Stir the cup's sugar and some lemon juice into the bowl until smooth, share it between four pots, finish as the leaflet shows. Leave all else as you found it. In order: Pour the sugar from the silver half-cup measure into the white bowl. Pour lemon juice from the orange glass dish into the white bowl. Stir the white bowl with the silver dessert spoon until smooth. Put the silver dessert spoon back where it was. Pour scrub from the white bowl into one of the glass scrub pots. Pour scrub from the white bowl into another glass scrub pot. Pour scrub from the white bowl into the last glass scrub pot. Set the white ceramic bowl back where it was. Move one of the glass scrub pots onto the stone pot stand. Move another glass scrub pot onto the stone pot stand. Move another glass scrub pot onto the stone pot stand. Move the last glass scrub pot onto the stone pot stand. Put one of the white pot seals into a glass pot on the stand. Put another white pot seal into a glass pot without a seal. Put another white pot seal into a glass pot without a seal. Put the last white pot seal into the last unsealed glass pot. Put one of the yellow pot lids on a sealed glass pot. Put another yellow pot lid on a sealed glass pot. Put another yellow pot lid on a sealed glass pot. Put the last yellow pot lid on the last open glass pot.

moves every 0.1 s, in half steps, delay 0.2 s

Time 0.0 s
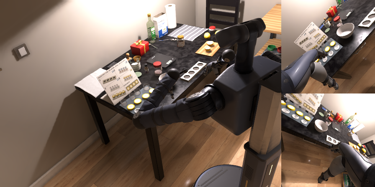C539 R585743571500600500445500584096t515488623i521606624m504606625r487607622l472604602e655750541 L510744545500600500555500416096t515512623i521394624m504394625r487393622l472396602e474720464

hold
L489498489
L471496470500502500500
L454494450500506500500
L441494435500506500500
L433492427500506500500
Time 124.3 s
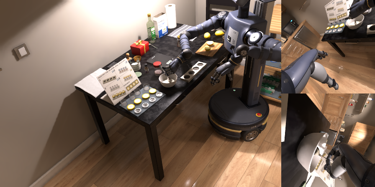C539 R509761626412544516483501401000t519539606i519551608m507545562r490543556l478542551e561739722 L596738553500600500599500510096t515512623i521394624m504394625r487393622l472396602e697705542

R458500499
R461498479
R472498464
R483498453
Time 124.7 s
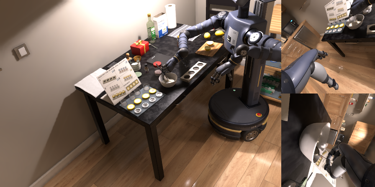C539 R502761630412544516483502401000t518539606i519551608m507545562r490543556l478542551e561738725 L596738553500600500599500510096t515512623i521394624m504394625r487393622l472396602e697705542

R494498448
R517500446
R539500451e507496457
R557500475
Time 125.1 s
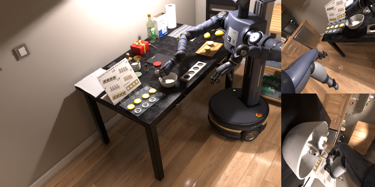C539 R498761621412545516483502401000t518539606i519551608m507545562r490543556l478542551e562737715 L596738553500600500599500510096t515512623i521394624m504394625r487393622l472396602e697705542

R565498504
R553500536
R531500556
R504500563
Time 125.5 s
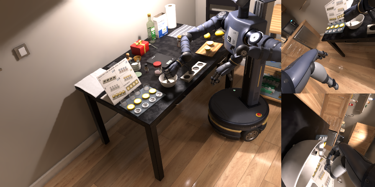C539 R509761615412544516483502401000t518539606i519551608m507545562r490543556l478542551e563738711 L596738553500600500599500510096t515512623i521394624m504394625r487393622l472396602e697705542

R483500562
R457500549
R439500528
R440500493e496484485
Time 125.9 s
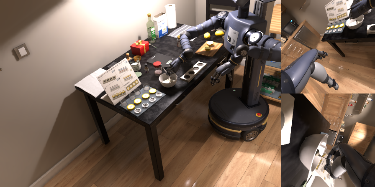C539 R511761627412544516483501401000t518539606i519551608m507545562r490543556l478542551e561740723 L596738553500600500599500510096t515512623i521394624m504394625r487393622l472396602e697705542

R451500461e498482453
R468500442
R488498437
R514498436
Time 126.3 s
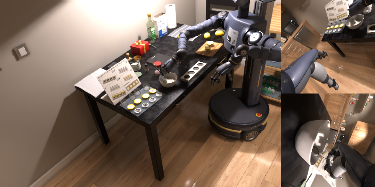C539 R499761627412545516483502401000t518539606i519551608m507545562r490543556l478542551e561737721 L595738553500600500599500510096t515512623i521394624m504394625r487393622l472396602e697705542

R535498445
R555500473
R565500504
R555500535
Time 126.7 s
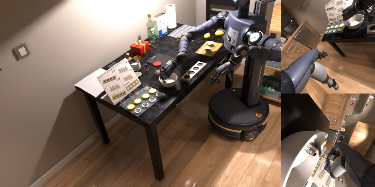C539 R501761614412545516483502401000t518539606i519551608m507545562r490543556l478542551e563737708 L596738553500600500599500510096t515512623i521394624m504394625r487393622l472396602e697705542

R536498549e490502550
R500492537
R470480518
R462464506
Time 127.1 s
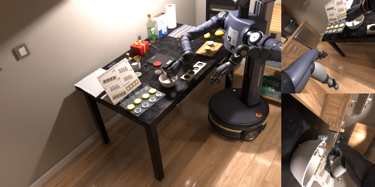C539 R512761619412544516483501401000t518539606i519551608m507545562r490543556l478542551e562739715 L596738553500600500599500510096t515512623i521394624m504394625r487393622l472396602e697705542

R470452504
R484440502
R495434503
R501444502
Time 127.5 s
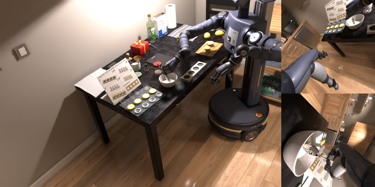C539 R506754622412544516483502401000t518539606i519551608m507545562r490543556l478542551e561735717 L595738553500600500599500510096t515512623i521394624m504394625r487393622l472396602e697705542

R501460502
R500478500
hold
R500498500
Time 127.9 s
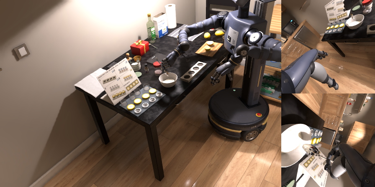C539 R505743622412544516483502401000t518539606i519551608m507545562r490543556l478542551e559729717 L596738553500600500599500510096t515512623i521394624m504394625r487393622l472396602e697705542

hold
hold
hold
hold
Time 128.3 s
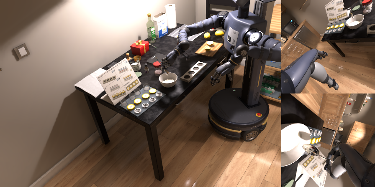C539 R505742622412545516483502401000t518539606i519551608m507545562r490543556l478542551e559728717 L596738553500600500599500510096t515512623i521394624m504394625r487393622l472396602e697705542

hold
hold
hold
hold
